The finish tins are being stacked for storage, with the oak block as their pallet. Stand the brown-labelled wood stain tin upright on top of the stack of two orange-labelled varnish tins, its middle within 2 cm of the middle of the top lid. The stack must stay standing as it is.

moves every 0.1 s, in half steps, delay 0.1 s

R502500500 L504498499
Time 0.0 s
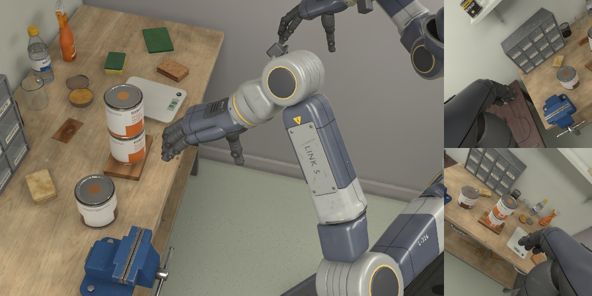C549 R565667480500600500402500520096t515488623i521606624m504606625r487607622l472604602e613653540 L507656382500600500598500480096t515512623i521394624m504394625r487393622l472396602e563653323

L504500499
R504506499e500508500 L502506500e498508502
R504514499e500516500 L502514500e498516502
R504520499e498524500 L502520500e498522502
R502526500e498530500 L502526500e498528502
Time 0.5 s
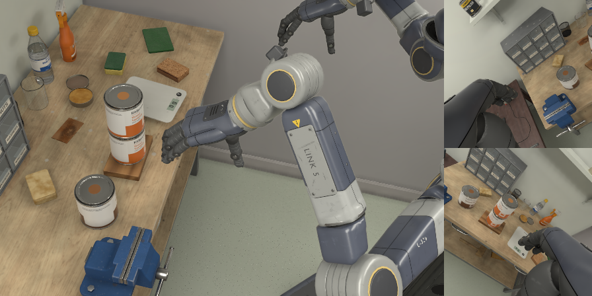C549 R565669480500600500402500520096t515488623i521606624m504606625r487607622l472604602e613656540 L507658382500600500598500480096t515512623i521394624m504394625r487393622l472396602e563656323

R502536500e500538500 L504536499e498536502
R502542500e500544500 L504542499e498542502
R504546499e500548500 L504546499e498546502
R504550499e500552500 L502550502e498550500
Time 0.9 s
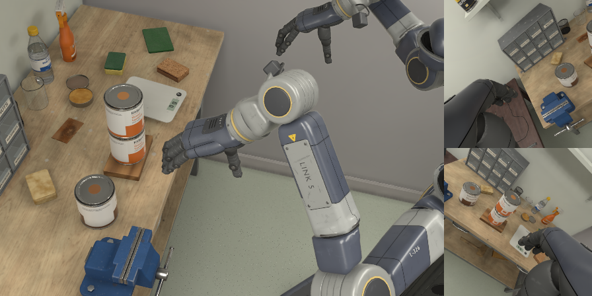C549 R565676480500600500402500520096t515488623i521606624m504606625r487607622l472604602e613662540 L507665382501600500598500480096t515512623i521394624m504394625r487393622l472396602e563662323

R502554500e500554502 L502554500e498552500
R502550500e500550500 L504550499e498550500
R504546499e500548500 L504546499e498548500
R504542499e500546500 L502542500e498544502
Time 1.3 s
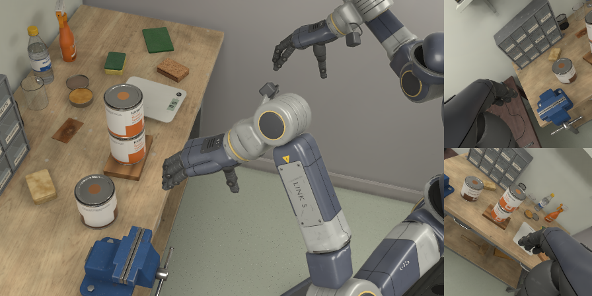C549 R565689480500600500402500520096t515488623i521606624m504606625r487607622l472604602e614676541 L507678382500600500598500480096t515512623i521394624m504394625r487393622l472396602e563676322

R502540500e500544500 L502540500e498544502
R502544500e500546500 L504544499e498546502
R502546500e500548500 L504546499e498546500
R502542500e498546500 L502542500e498544502
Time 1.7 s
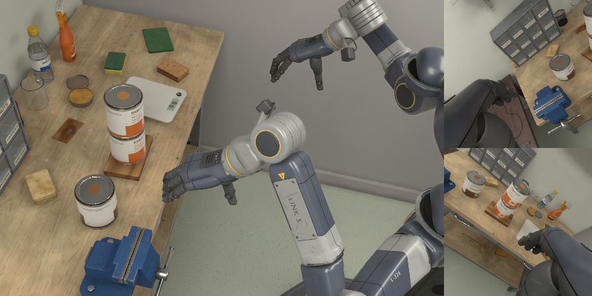C549 R565698480500600500402500520096t515488623i521606624m504606625r487607622l472604602e614683541 L507687382500600500598500480096t515512623i521394624m504394625r487393622l472396602e563683322

R504542499e498544500 L502540502e498542502
R504540499e500542500 L502540502e498540500
R502538502e500540500 L504540499e500540500
R502536502e500540500 L504538499e500540500
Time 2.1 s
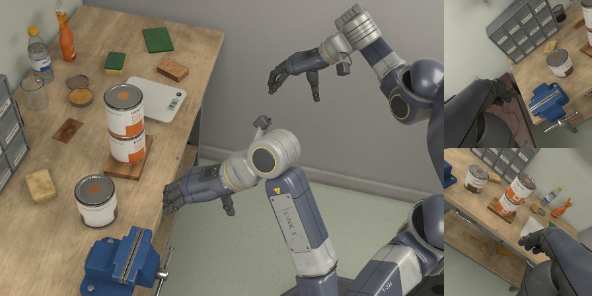C549 R565709480500600500402500520096t515488623i521606624m504606625r487607622l472604602e614695541 L507697382500600500598500480096t515512623i521394624m504394625r487393622l472396602e563695322

R502538500e500540500 L502536500e498540502
R502542500e498542500 L502540500e498544502
R502536500e498538500 L502536500e498538502
R504534499e500536500 L502534500e500536500
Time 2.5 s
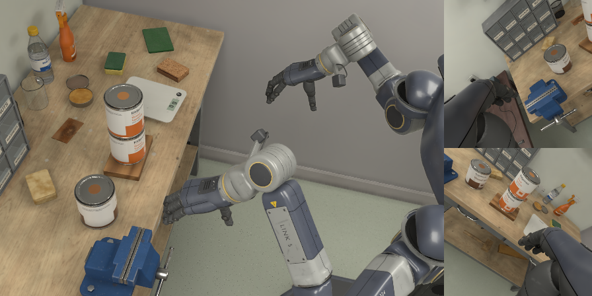C549 R565716480500600500402500520096t515488623i521606624m504606625r487607622l472604602e614702541 L507705382500600500598500480096t515512623i521394624m504394625r487393622l472396602e563702322

R504536499e500538500 L504534499e500536502
R504540499e498542500 L504538499e498542502
R502534500e498538500 L502536500e498538502
R502536500e500538500 L502538500e500536500
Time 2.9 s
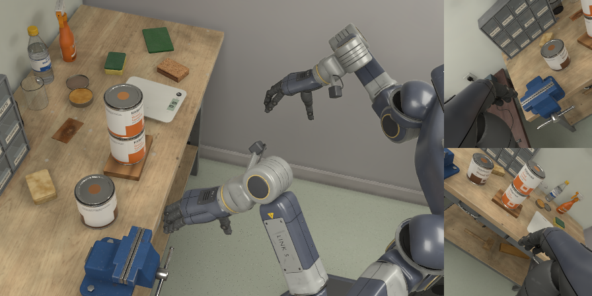C549 R566726480500600500402500520096t515488623i521606624m504606625r487607622l472604602e614712541 L507714382500600500598500480096t515512623i521394624m504394625r487393622l472396602e563712322

R502540500e500540500 L502538500e500540500
R502536500e500538500 L502536500e498538502
R502538500e498540500 L502538502e498540502
R502536500e498538500 L504536499e500536502
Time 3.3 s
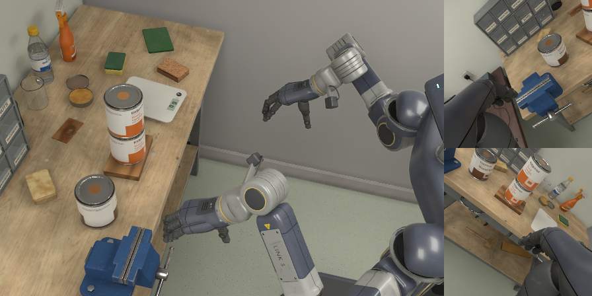C549 R565734480500600500402500520096t515488623i521606624m504606625r487607622l472604602e614720541 L507723382500600500598500480096t515512623i521394624m504394625r487393622l472396602e563720322

R502538500e500540500 L504536499e498538502
R504540499e500544500 L502540500e498544502
R504542499e498546500 L502544500e498546502
R502542500e498544500 L502542500e498544502
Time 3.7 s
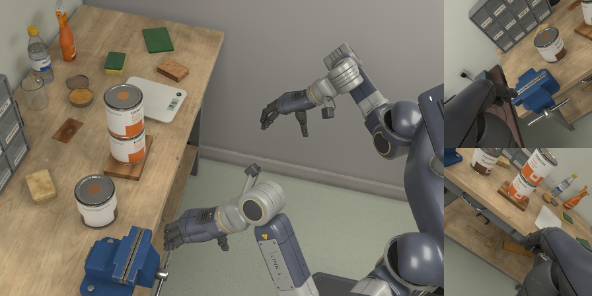C549 R566742480500600500402500520096t515488623i521606624m504606625r487607622l472604602e614727541 L507730382500600500598500480096t515512623i521394624m504394625r487393622l472396602e563727322

R502538500e500540500 L502538500e498540500
R502534500e500536500 L502534500e500536502
R502530500e498534498 L504530499e498532502
R502524500e498530498 L504522499e499528504
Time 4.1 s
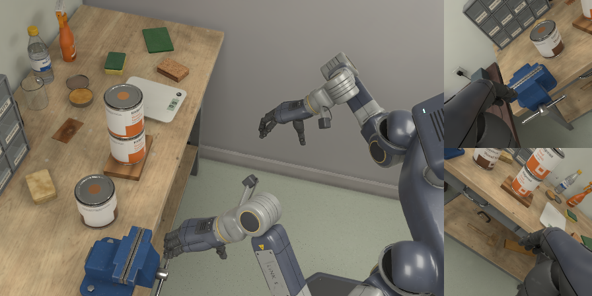C549 R565750480500600500402500520096t515488623i521606624m504606625r487607622l472604602e614736541 L507739382500600500598500480096t515512623i521394624m504394625r487393622l472396602e563736322

R502516500e500520500 L502514502
R504508499e500510500 L502508502
L502502500
hold
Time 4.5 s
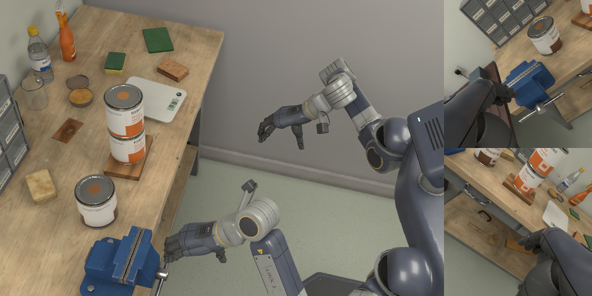C549 R565754480500600500402500520096t515488623i521606624m504606625r487607622l472604602e613740540 L507743382501600500598500480096t515512623i521394624m504394625r487393622l472396602e563740323

hold
hold
Rt500499500i500501500
Rt500494498i500507497m500504498r500502499
Rt500486492i500514492m500512493r500508496l500504497
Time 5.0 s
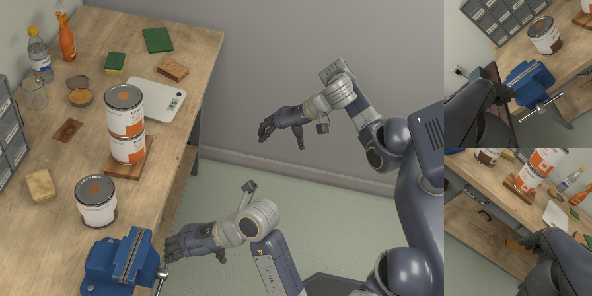C549 R566754480500600500402500520096t515486622i521607624m504607625r487607621l472604602e613740540 L507743382500600500598500480096t515512623i521394624m504394625r487393622l472396602e563740323

Rt502480487i500520487m500517488r500516490l499511492
Rt500482486i500518486m500516488r500517488l499515488
Rt499490491i500511489l498515486
Rt499496496m500508494r500507494
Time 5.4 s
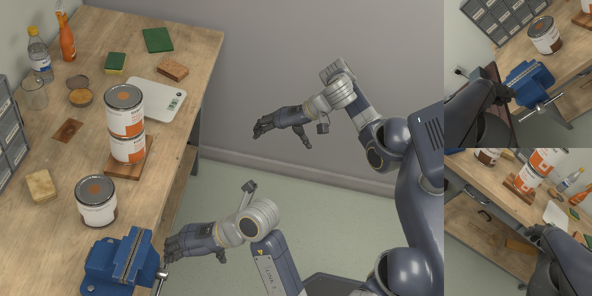C549 R566754480500600500402500520096t515465608i521627610m504626612r487625610l471618591e613740540 L507743382500600500598500480096t515512623i521394624m504394625r487393622l472396602e563740323

Rt500499498i500503497r500506495
Ri500501499l499504496
R495498497498502502500
R480492490493504505500l499504496
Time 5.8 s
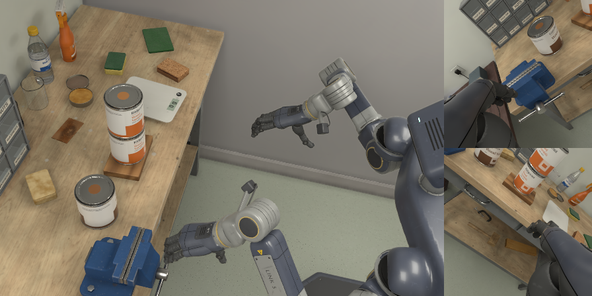C549 R565754480500600500402500521096t515464606i521630607m504631608r487631605l470621588e613740540 L507743382500600500598500480096t515512623i521394624m504394625r487393622l472396602e563740323

R461486479487506509500l499503496
R441482468480510512500
R427480461476514515500e466492482
R421478458475516517500e468488482
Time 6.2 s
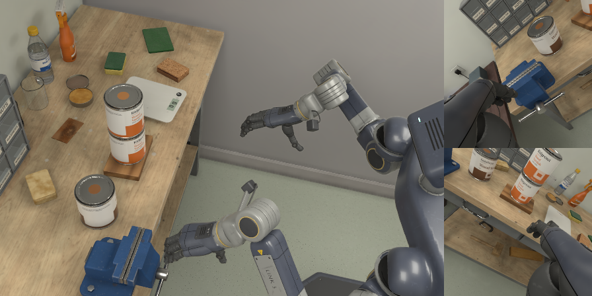C549 R555751474493599488404496527096t515464606i521630607m504631608r487631605l469625584e609740538 L507743382500600500598500480096t515512623i521394624m504394625r487393622l472396602e563740323

R418476456473516519500e463494477
R416478455471514520500e456508472
R413480458471514520500e456514472
R411484460473516519500e456516470
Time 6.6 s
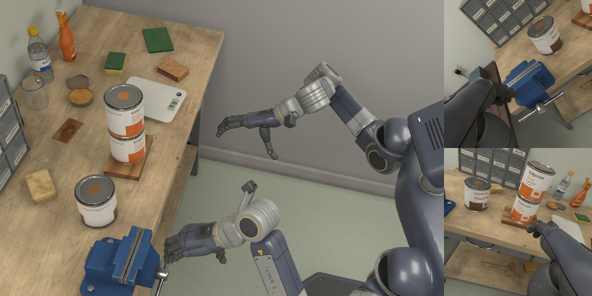C549 R533746463476592468409490540096t515464606i521630607m504631608r487631605l469625583e598739531 L507743382500600500598500480096t515512623i521394624m504394625r487393622l472396602e563740323

R411486460473516519500e457514467
R413488460471516520500
R411490462471516520500
R410494464471516520500
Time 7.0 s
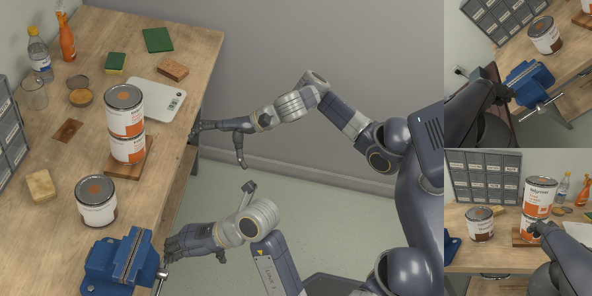C549 R515743455462581456415488551096t515464606i521630607m504631608r487631605l469625583e591742526 L507743382500600500598500480096t515512623i521394624m504394625r487393622l472396602e563740323

R408496465471516520500e462524458
R406500467473518519500
R407504471473518519500
R405510473472516522500
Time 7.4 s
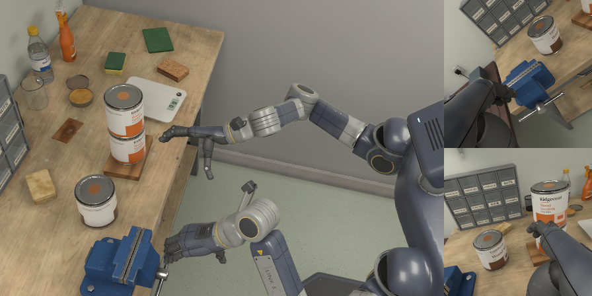C549 R491742446444563446425490565096t515464606i521630607m504631608r487631605l469625583e580749514 L507743382500600500598500480096t515512623i521394624m504394625r487393622l472396602e563740323

R404516476471516520500e470534449
R404520480471516520500
R408526485473516519500
R411534493473516519500
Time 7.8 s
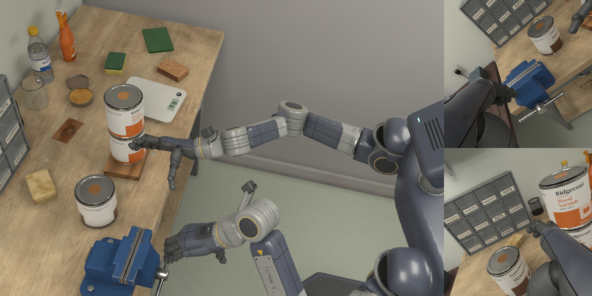C549 R471745441432545442433494574096t515464606i521630607m504631608r487631605l469625583e575754505 L507743382500600500598500480096t515512623i521394624m504394625r487393622l472396602e563740323

R420536497475514517500e481530441
R435536502480512514500e487518452
R454528505485510509500
R471520506
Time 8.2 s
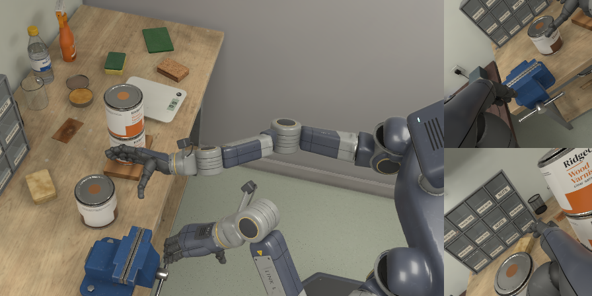C549 R455753440423528443440499580096t515464606i521630607m504631608r487631605l469625583e571761493 L507743382500600500598500480096t515512623i521394624m504394625r487393622l472396602e563740323

R483512505498502502500
hold
R501500504
hold
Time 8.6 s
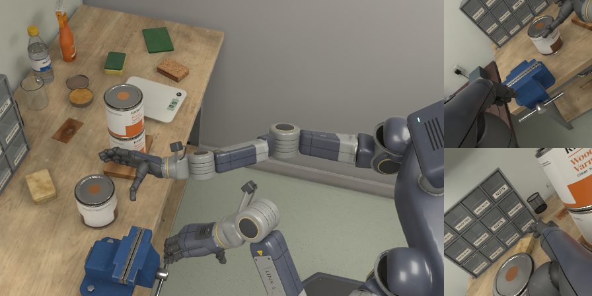C549 R451755441422526443441500581096t515464606i521630607m504631608r487631605l469625583e570762489 L507743382500600500598500480096t515512623i521394624m504394625r487393622l472396602e563740323

hold
hold
hold
R505496503
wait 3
R494516499t500504505i500495505m500494505r500494505l501496505
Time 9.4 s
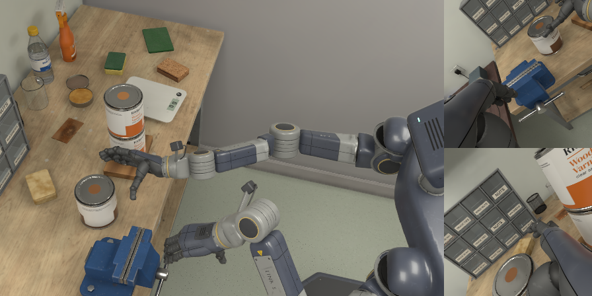C549 R451755441422526443441500581096t515464606i521630607m504631608r487631605l469625583e570762489 L507743382501600500598500480096t515512623i521394624m504394625r487393622l472396602e563740323

R483538497
R472552493t500504504i500495504m500495504
R466554490t500501500m500499500l501499502
R468550490t500507503i500495502m500498500
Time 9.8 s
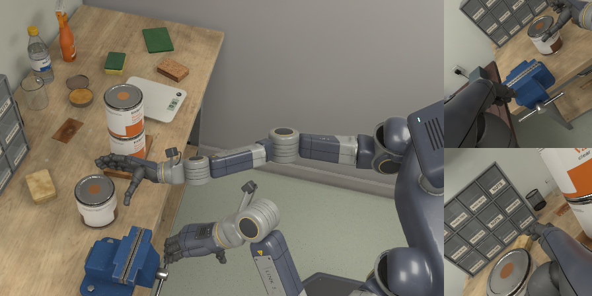C549 R446763440422526443441500581096t515468611i521624612m504625613r487625609l470621588e569764481 L507743382500600500598500480096t515512623i521394624m504394625r487393622l472396602e563740323

R474542491t500501501i500499500m500499500
R480528492498500500500t500503502i500497502m500498502
R487516494t500506504i500496503m500497502
R495506497500500500500t500510505i500494503m500496502
